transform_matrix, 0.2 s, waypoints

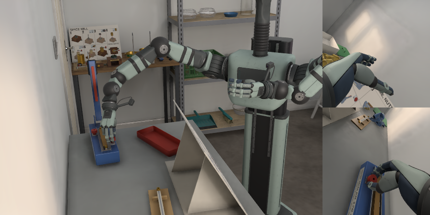R 596 -418 83, -2 1 -100, 92 40 -1, 19, tips 14 23 104, 20 54 105, 5 54 104, -8 34 50. L 485 49 356, 37 -91 17, -92 -39 -10, 81, tips 13 10 103, 18 -89 104, 3 -89 105, -11 -90 102. Base. Camera 1606 510 755, -77 -52 -37, -54 84 -4
right matrix: -0.400 0.916 -0.020 0.596 0.917 0.400 0.010 -0.418 0.017 -0.015 -1.000 0.083; gripper: 0.019; thumb: 0.014 0.023 0.104; index: 0.020 0.054 0.105; middle: 0.005 0.054 0.104; ring: -0.008 0.034 0.050
left matrix: -0.160 -0.915 0.370 0.485 0.120 -0.390 -0.913 0.049 0.980 -0.102 0.172 0.356; gripper: 0.081; thumb: 0.013 0.010 0.103; index: 0.018 -0.089 0.104; middle: 0.003 -0.089 0.105; ring: -0.011 -0.090 0.102
base: 0.000 0.000 0.000

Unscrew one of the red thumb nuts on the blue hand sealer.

right matrix: -0.683 0.730 -0.016 0.597 0.730 0.683 0.008 -0.419 0.017 -0.006 -1.000 0.083; gripper: 0.004; thumb: 0.015 0.044 0.097; index: 0.018 0.044 0.102; middle: 0.005 0.046 0.101; ring: -0.008 0.034 0.049
left matrix: -0.160 -0.915 0.370 0.485 0.120 -0.390 -0.913 0.048 0.980 -0.101 0.172 0.356
